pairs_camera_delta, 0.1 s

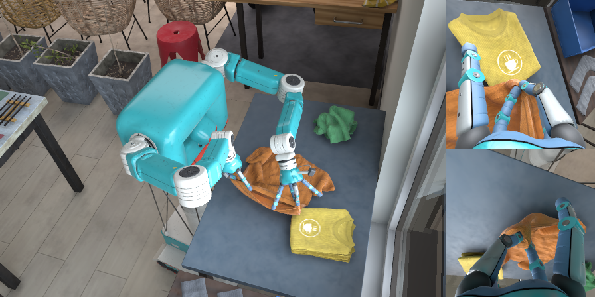R 44 106 1567, 21 62 76, 73 -62 30, 0, tips 0 0 123, 75 0 122, 0 11 128, -83 0 119. L 258 187 1467, 26 95 15, 8 13 -99, 0, tips 0 5 124, 85 0 118, 0 -8 123, -85 0 118. Base. Camera 1369, -12 -66 -74

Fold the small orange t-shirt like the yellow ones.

R: position x=-10 y=+32 z=+3 rotation rx=-1.5 ry=-1.0 rz=+0.5 thumb thumb_x=+0 thumb_y=+31 thumb_z=-30 index index_x=+0 index_y=+0 index_z=+0 middle middle_x=+0 middle_y=-51 middle_z=-53 ring ring_x=-1 ring_y=+0 ring_z=+0 | L: position x=-11 y=+31 z=+3 rotation rx=-0.8 ry=+0.3 rz=+1.3 thumb thumb_x=+0 thumb_y=-32 thumb_z=-29 index index_x=+1 index_y=+0 index_z=+0 middle middle_x=+0 middle_y=+41 middle_z=-43 ring ring_x=+0 ring_y=+0 ring_z=-1
